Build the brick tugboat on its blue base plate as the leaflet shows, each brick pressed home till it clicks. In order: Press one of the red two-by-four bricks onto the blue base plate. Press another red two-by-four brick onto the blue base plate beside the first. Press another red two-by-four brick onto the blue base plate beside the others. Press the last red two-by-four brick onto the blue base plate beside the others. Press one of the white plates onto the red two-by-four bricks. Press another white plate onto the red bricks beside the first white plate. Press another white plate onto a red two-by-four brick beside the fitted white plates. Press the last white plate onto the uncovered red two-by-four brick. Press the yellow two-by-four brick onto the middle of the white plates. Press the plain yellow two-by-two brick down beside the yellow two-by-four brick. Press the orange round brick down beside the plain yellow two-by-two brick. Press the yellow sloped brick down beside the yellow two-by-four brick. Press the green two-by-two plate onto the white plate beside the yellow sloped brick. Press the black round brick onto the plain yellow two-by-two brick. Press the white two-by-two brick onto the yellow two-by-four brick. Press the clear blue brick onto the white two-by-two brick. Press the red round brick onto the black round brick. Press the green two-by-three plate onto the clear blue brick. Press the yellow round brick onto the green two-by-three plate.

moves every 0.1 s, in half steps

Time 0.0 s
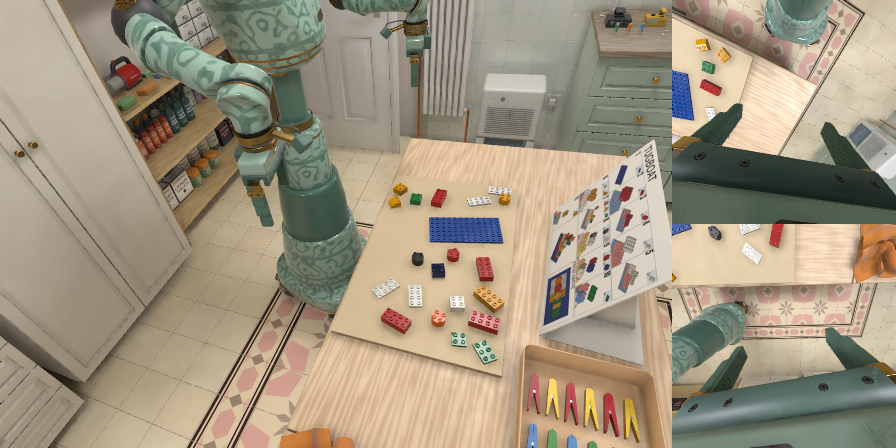C543 R457625397499600500485500401110e405552444 L543641554500600501514499599110e493589605

hold
Le507498505
Le517496516
Le522494520
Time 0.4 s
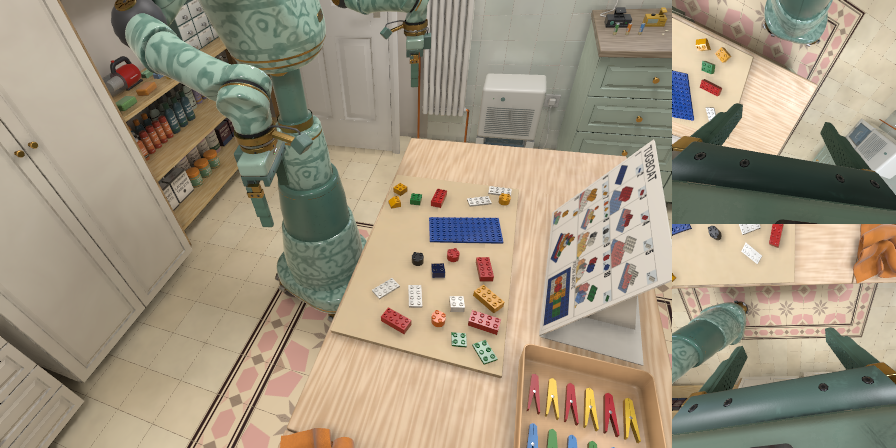C543 R457625397499600500485500401110e405552444 L543641554500600501514499599110e495588607

hold
hold
R498498501
hold
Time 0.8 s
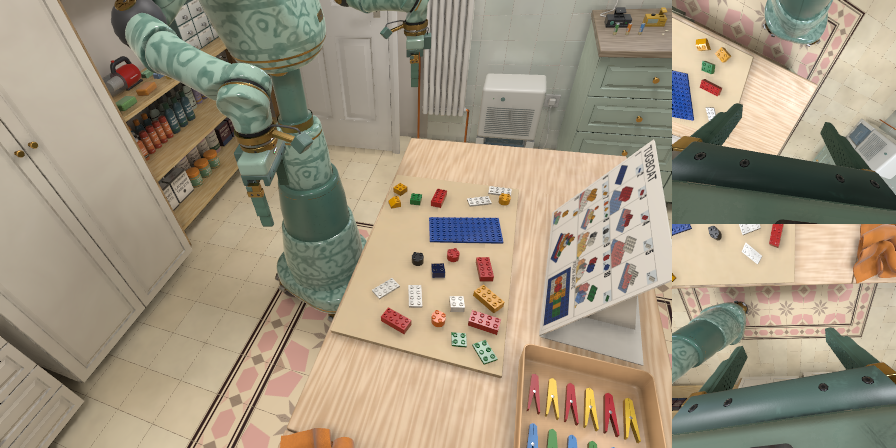C543 R457625397499600500485500401110e405552444 L543641554500600501514499599110e497588608

hold
hold
B501498499
B503492497
B505485493
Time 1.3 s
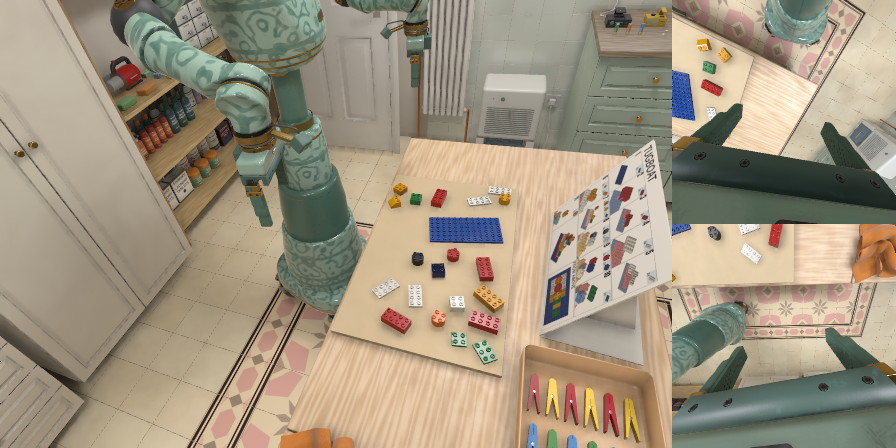C543 R456624397499600500485500401110e405552443 L544641552500600500515500599110e497588607

B507478490
B509471487
B511465484
B513460481
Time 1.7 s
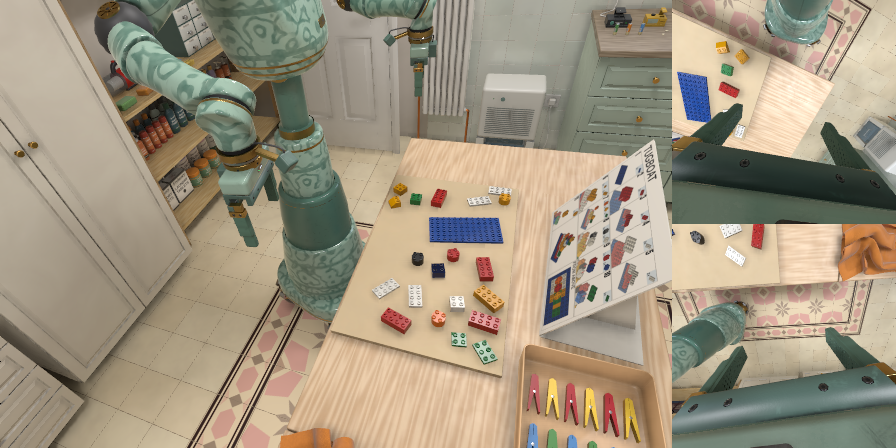C543 R451624383499600500481500402110e402552432 L545641535500600501519500598110e500588592

B514457480
B515454479
B515453479
B515452479
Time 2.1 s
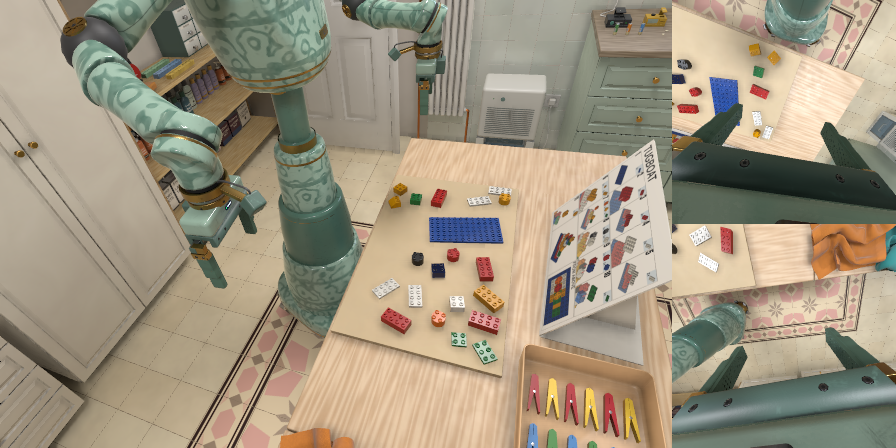C543 R442625361499600500475500403110e396552413 L545641507500600501525499597110e505588567

B515453479
B514456479
B512460481
B511463484
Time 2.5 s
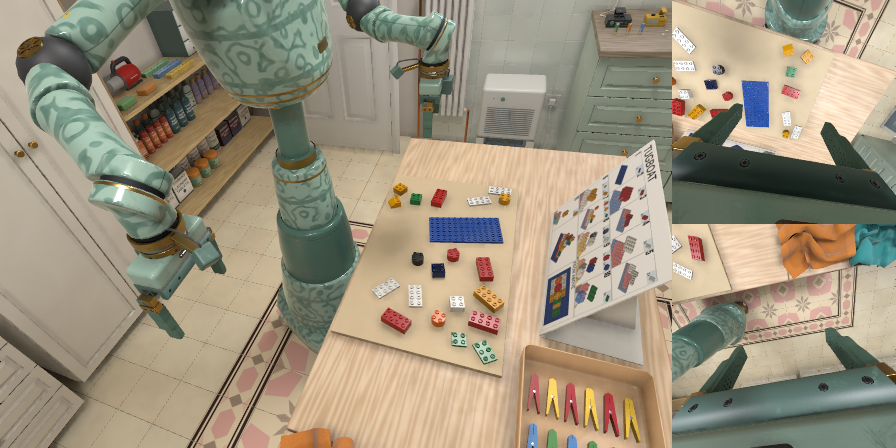C543 R432625341499600501469500405110e389552396 L544641480500600501531499595110e507588542

B510470487
B508476489
B506483492
B504490495
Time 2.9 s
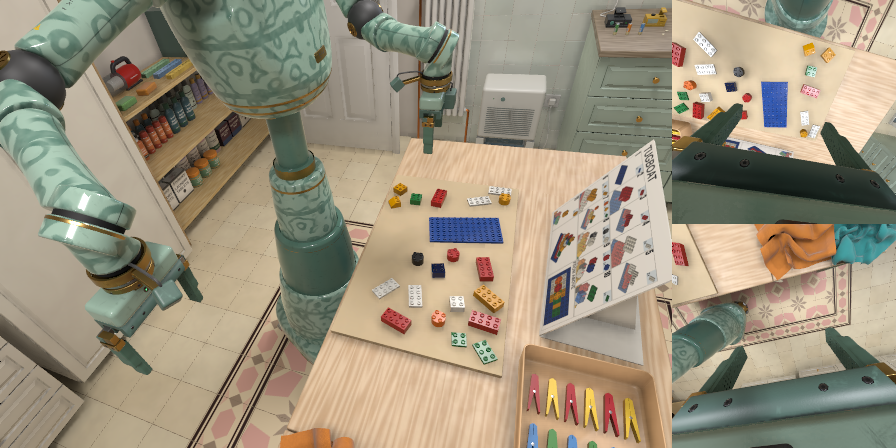C543 R426625329500600501465501406110e385552386 L543641465500600501534499594110e508588528

hold
hold
hold
L504494500499500498500
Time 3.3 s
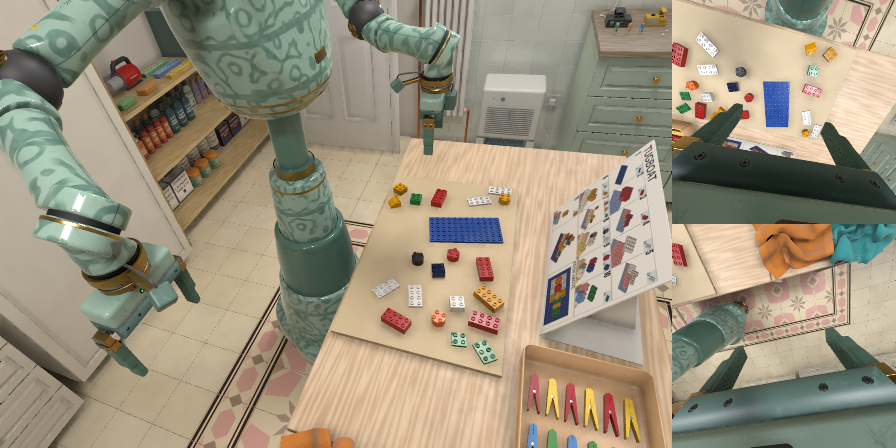C543 R425625329500600501465500406110e385552386 L543641464500600501535499594110e508588527

L516480492495502496500e516492505
L530460484491504491500e535484511
L544438481487506489500e554474517
L552416482485508485500e569460525
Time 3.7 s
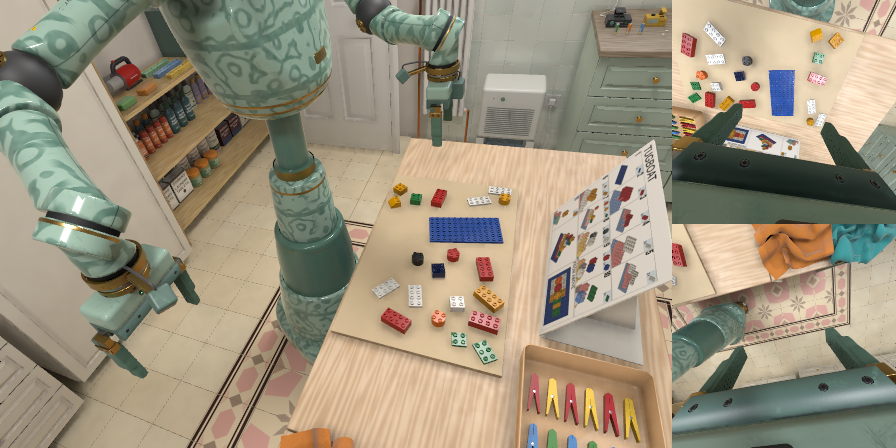C543 R425625329500600501465500406110e385552386 L549632461506600494537503593110e516584530

L549402486485512483500e580446533
L540394495485516485500e587432541
L527394508490516489500e589418549
L514402527495516494500e585404555
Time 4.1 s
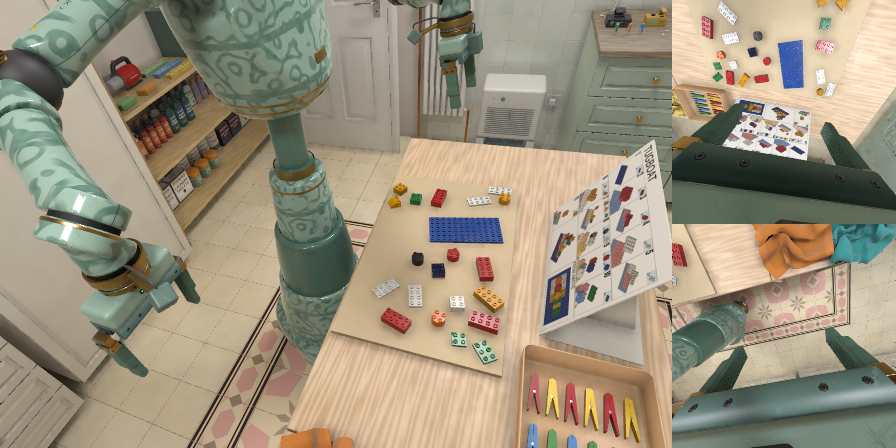C543 R425625329499600501465500406110e385552386 L558610460517597483547507588110e534570539

L502414546502514499500e575394562
L491426570506510503500e563386569
L484440587512504510500e549384572
L477452595515498512500e532394569
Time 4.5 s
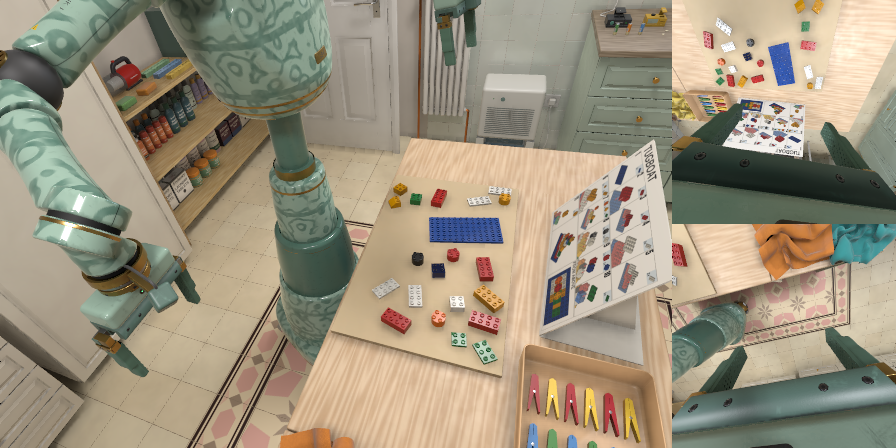C543 R425625329499600501465500406110e385552386 L557593474515598486554504584110e548545554

L472460598516494514500e518402565
L469466593515490517500e508412563
L472472580513488516500e500432552
L476478562512490514500e497452538
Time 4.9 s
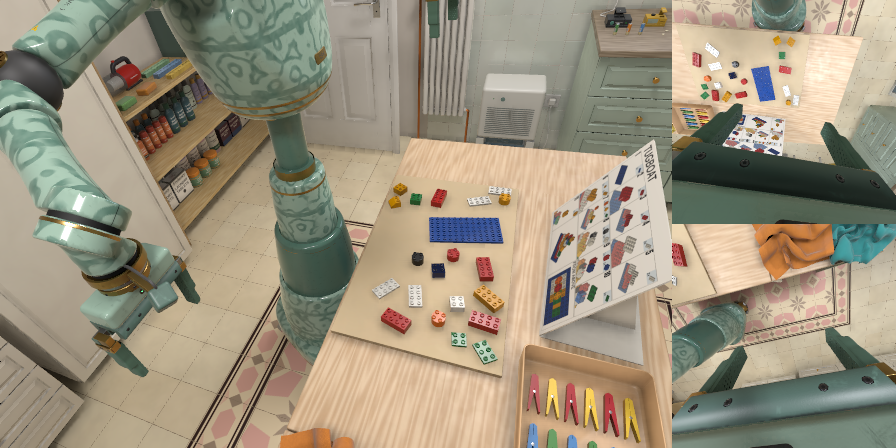C543 R425625329500600501465500406110e385552386 L550585494505600496547501588110e550527568

L483486545508494511500e494464528
L490494523505496506500
hold
hold
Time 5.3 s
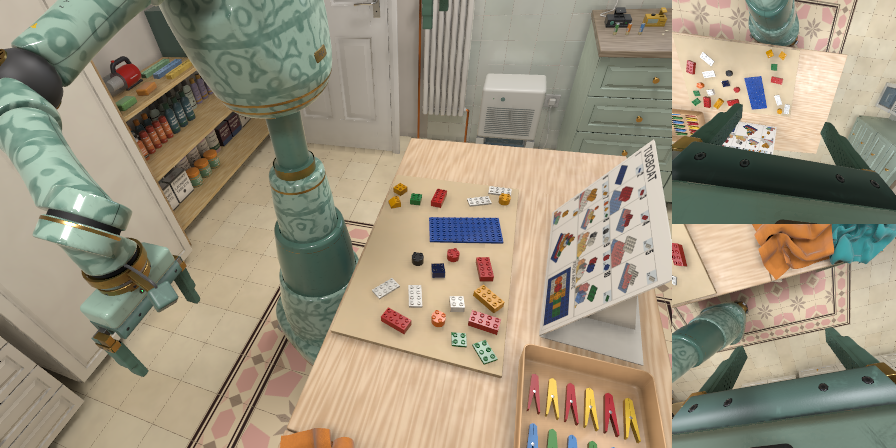C543 R425625329499600501465500406110e385551386 L548584500500600500544500590110e550522571

hold
hold
hold
R504500503
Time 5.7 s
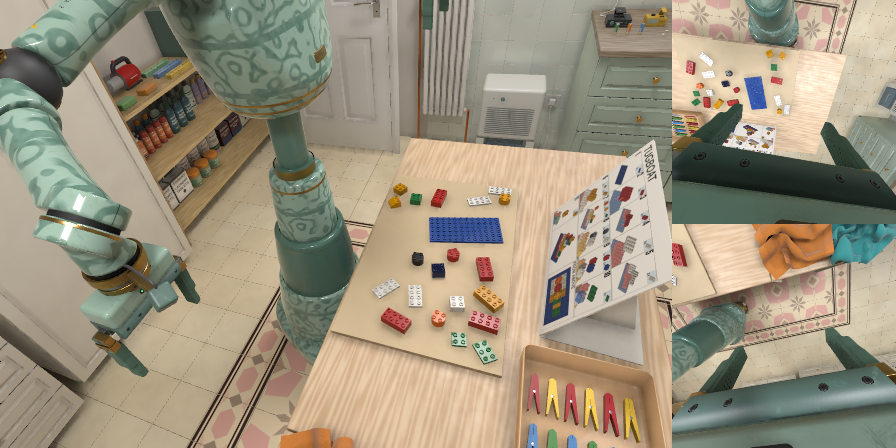C543 R425625329499600501465500406110e385551386 L548584500500600500544500590110e550522571

R511504503501500497500
R519508506503500496500e506512499
R527514508502500495500e509518500
R538516512503500492500e514518497
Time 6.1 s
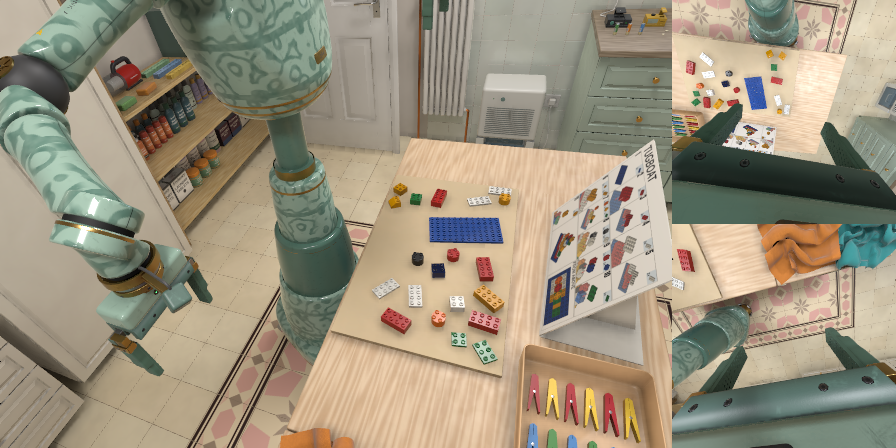C543 R431627331503600502465503406110e386553385 L548584499500600500544500590110e550522571

R548518513504502491500e520518494
R558520517504502491500e524520494
R569520520503500489500e527522495
R577520523504500487500e530524493
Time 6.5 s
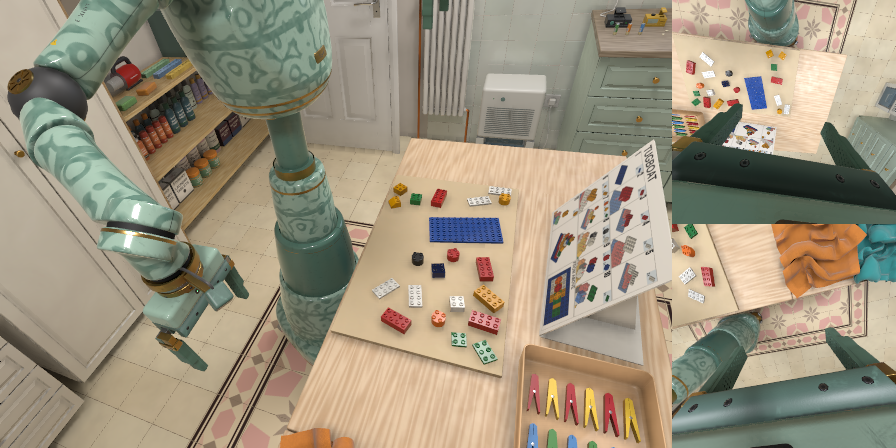C543 R445632335510599505465508407110e391558384 L548584499500600500544500590110e550522571

R585520528507500487500e535526493
R594518532509500486500
R602514539510500486500
R606512548511500487500
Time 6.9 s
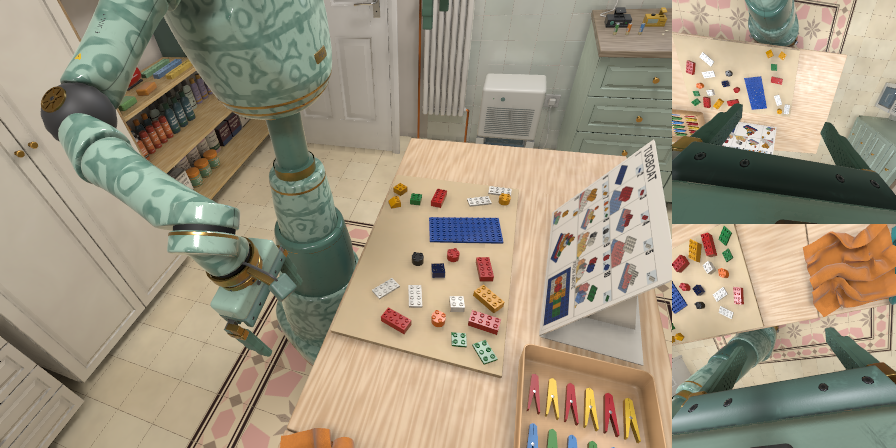C543 R466636343520597512466518408110e401563382 L548584499500600500544500590110e550522571

R608508556514500488500e554522492
R611502566518500491500e561518491
R611496575519498493500e565516491
R615490582520498494500e572514492
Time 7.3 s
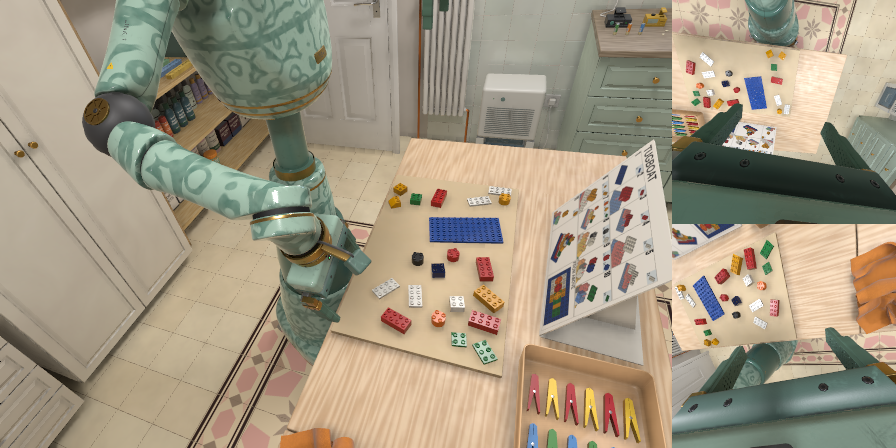C543 R491636358525594525468532411110e414568380 L548584499500600500544500590110e550522571

R611482582520496499500e576506490
R604472583517494502500e579498491
R601464581514494502500e579490491
R593458575511494503500e579482491
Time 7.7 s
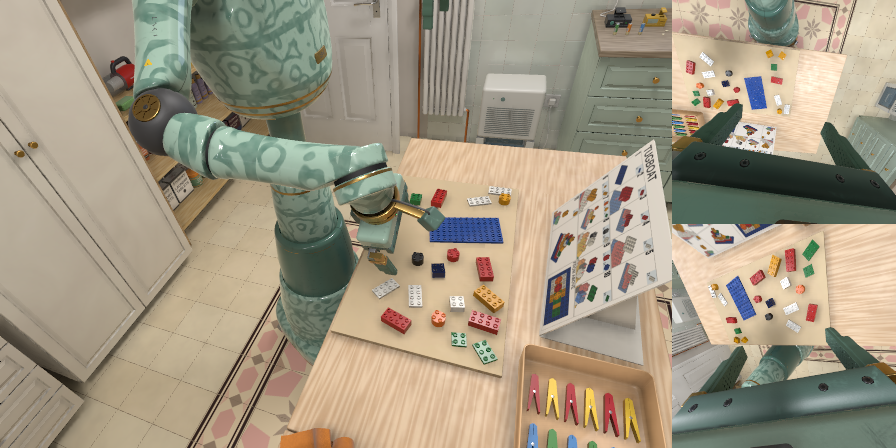C543 R512631374523591535471541414110e432568378 L548584499500600500544500590110e550522571

R583452567505494506500e579476491
R576446560502494508500e578466493
R567446551498494510500e576458494
R558444542496496509500e569452493
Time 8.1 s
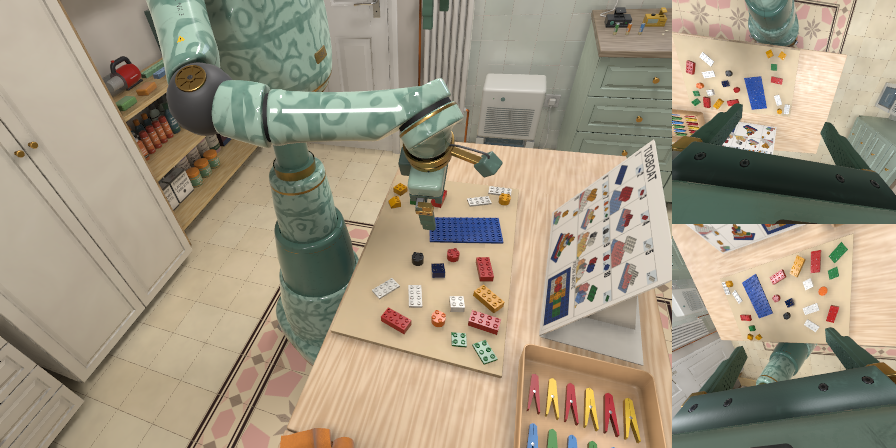C543 R531619388514592537472540413110e449560376 L548584500500600500544500590110e550522571

R547444530491498509500e561448495
R540442520489498510500e557442497 L498498501
R533444512487500509500e551440498
R527444504484504508500e544438497
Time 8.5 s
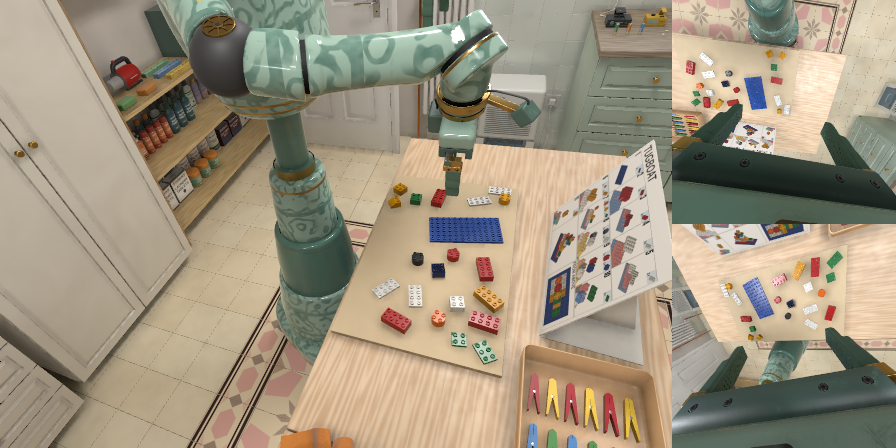C543 R539606392507596528469529409110e462548376 L548584500500600500544500590110e550522571

R521446498484506508500e538440500
R518448491482506509500e531442504
R512450485483506507500e529440503
R510452481484508504500e522444502
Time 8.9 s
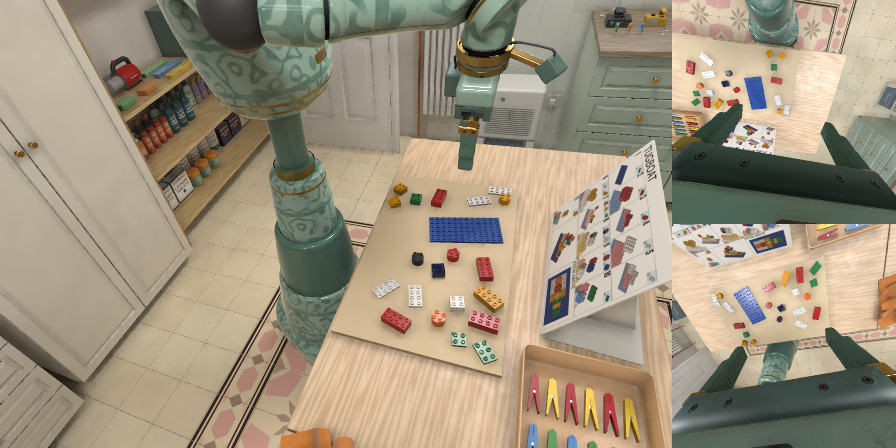C543 R543595389503599515463515408110e469534376 L548584500500600500544500590110e550522571

R506456481484508504500e518452504
R503460480485508506500e514458506
R501464481488508504500e511462503
R502470486489508501500e506468503
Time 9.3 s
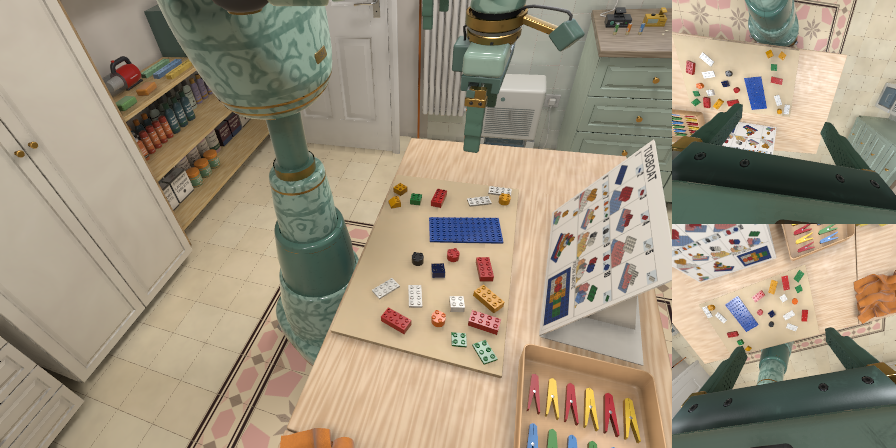C543 R544587385500600504457504410110e472525377 L548584500500600500544500590110e550522571

R501476488491506500500e501476502
R500484491494504501500e504486503
R499490494e501492502
hold
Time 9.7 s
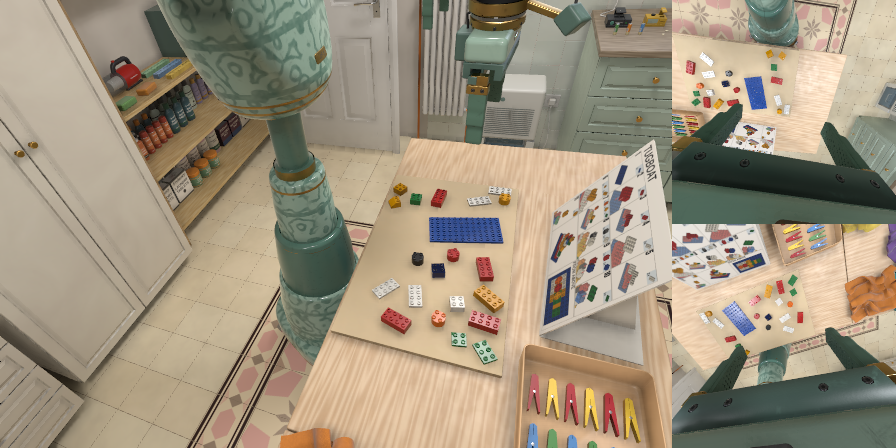C543 R544583383500600500455500411110e472521377 L548584500500600500544500590110e550522571

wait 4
R497500499
hold
hold
R498498501
hold
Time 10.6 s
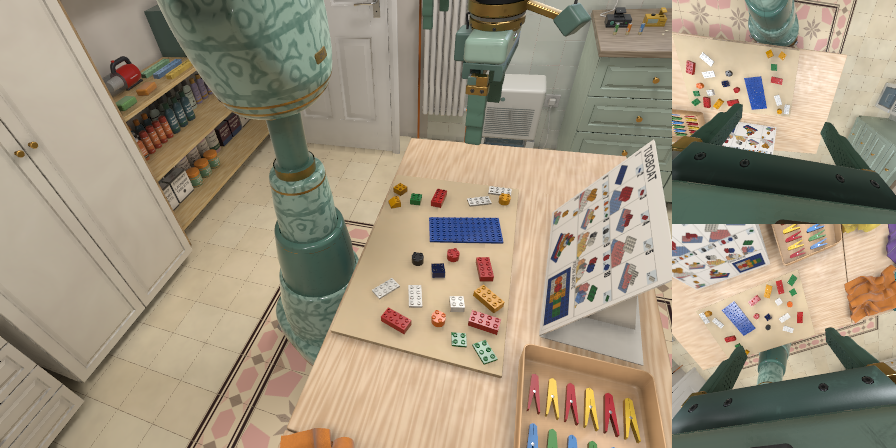C543 R544584383500600500455500411110e472521377 L548584500500600500544500590110e550522571

hold
R498502501 L498502501
R500508500e500512500 L498508501e500502500
R500514500e500522500 L500514500e500506500
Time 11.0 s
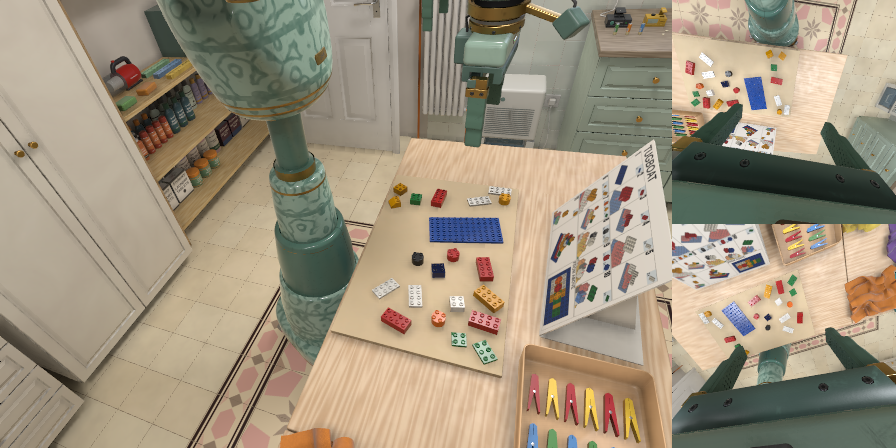C543 R544584383500600500455500411110e472522377 L548585500500600500544500590110e550523571

R498520501e500528500 L500520500e501514502
R498526501e499532498 L498526501e500520500
R498532501e500536500 L498532501e500524500
R498538501e500544500 L500540500e500532500
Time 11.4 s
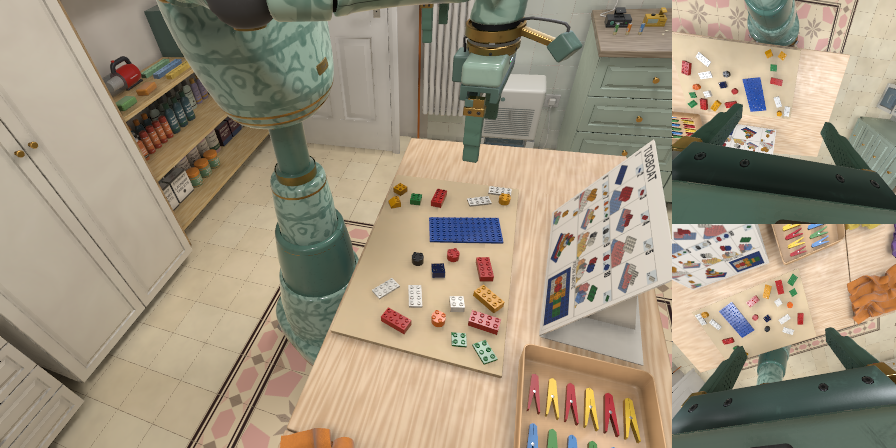C543 R544592383500600500455500411110e472529377 L548592500500600500544500590110e550527571

R500542500e500550500 L500544500e500538500
R500548500e502552499 L500548500e500540500
R500554500e502552499 L498552501e500544500
R498552501e500552500 L498550501e500544500
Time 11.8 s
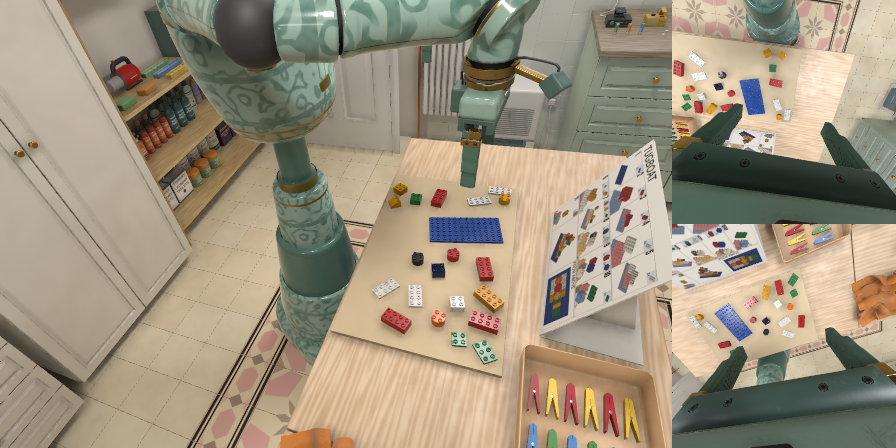C543 R544603383500600500455500411110e472540377 L548603500500600500544500590110e550536571

R498544501e500548500 L498544501e500540500
R498544501e500548500 L498544501e500540500
R501542502e502546499 L498542501e500540500
R501544502e502546499 L500544500e500540500
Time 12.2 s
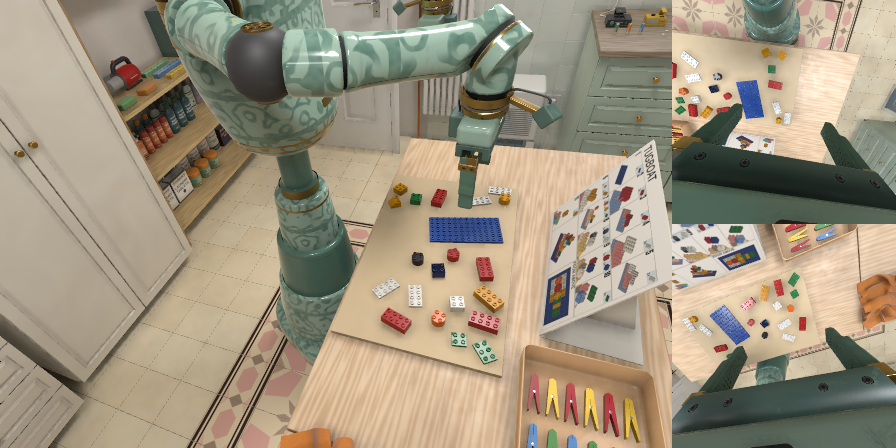C543 R544613383500600500455500411110e472551377 L548613500500600500544500590110e550546570

R500544500e499546498 L500544500e502540499
R498540501e499544498 L500540500e501538502
R498540501e501544497 L498540501e503538501
R498538501e501542497 L498540501e503538501
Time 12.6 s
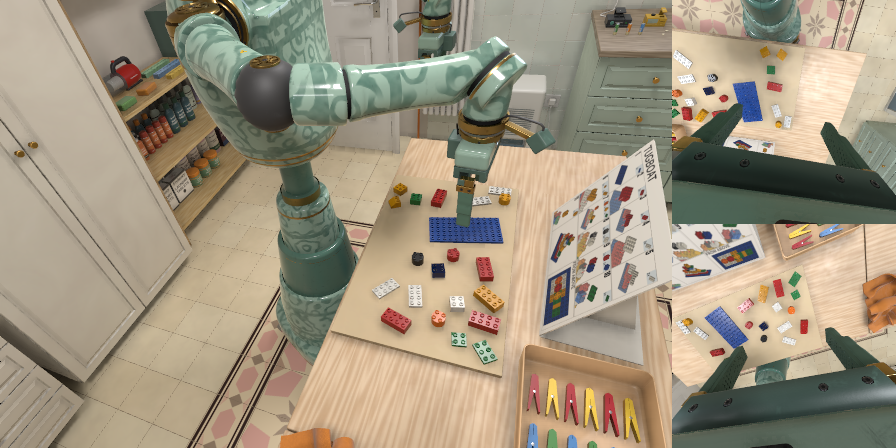C543 R544622383500600500455500411110e472561376 L548622500500600500544500590110e550554570

R498542501e501544497 L500542500e503540501
R500542500e501546497 L500540500e503540501
R499542498e501546497 L500542500e503540501
R499540498e501542497 L500540500e503538501
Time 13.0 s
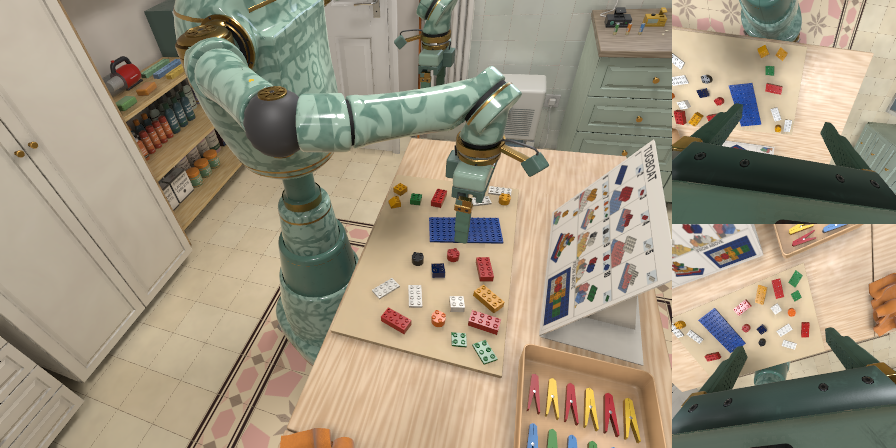C543 R544632383500600500455500411110e472571376 L548632500500600500544500590110e551563570

R498540501e501540497 L498538501e503536501
R498536501e501538497 L498534501e503532501
R500530500e501534497 L500532500e503530501
R498534501e503536496 L500534500e503532501
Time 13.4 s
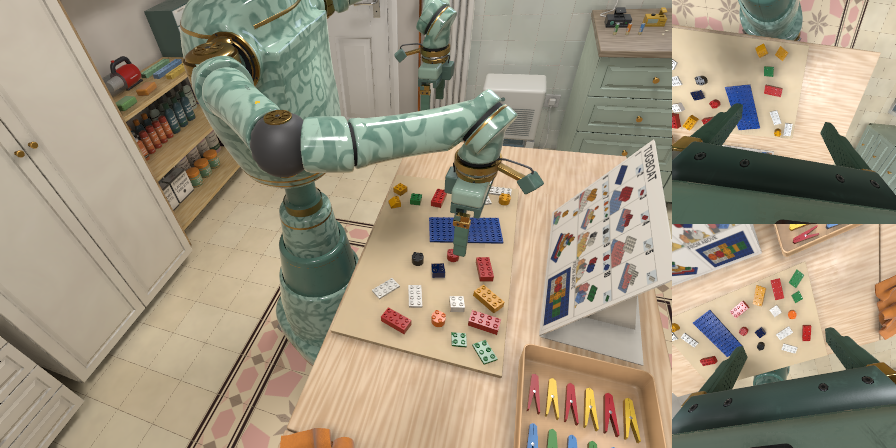C543 R544640383500600500455500411110e472580375 L548640500500600500544500590110e552571570

R498540501e503542496 L498540501e504538500
R500536500e503540496 L498538501e504536500
R500538500e503540496 L500538500e504536500
R498540501e503542496 L500538500e504538500
